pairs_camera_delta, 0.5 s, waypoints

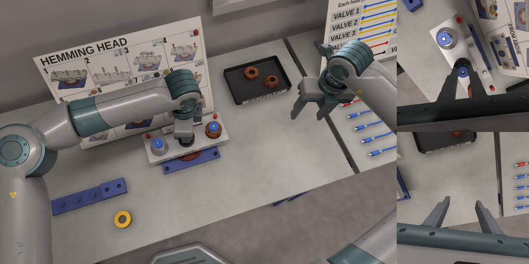R 320 -51 860, -1 38 92, 100 3 -1, 66. L -36 6 873, 0 38 92, 3 -92 38, 26. Base. Camera 959, 0 -38 -93

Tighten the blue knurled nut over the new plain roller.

R: position x=+0 y=+0 z=+0 | L: position x=+0 y=+0 z=+1 rotation rx=-0.4 ry=+18.8 rz=+46.1 grip=-6 | base forward=+0 left=+0 turn_left=+0.0
